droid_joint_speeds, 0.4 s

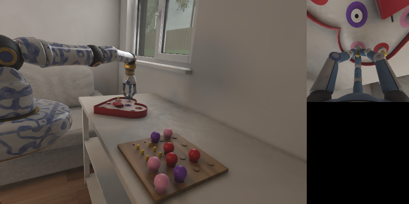R joints -37 85 52 16 -52 83 -80, 548 465 66, 2 4 -100, -65 76 1, 7, tips 0 -11 146, 9 7 147, -10 6 146. Torso joints 534. Camera 287 -603 352, 36 89 -27, 93 -36 8

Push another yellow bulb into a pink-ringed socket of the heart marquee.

[-0.02, 0.03, 0.00, -0.04, 0.00, 0.00, -0.01, 1.00, 0.000, 0.000, 0.000, 0.000, 0.000, 0.000, 0.000, 0.000, 0.000, 0.000]
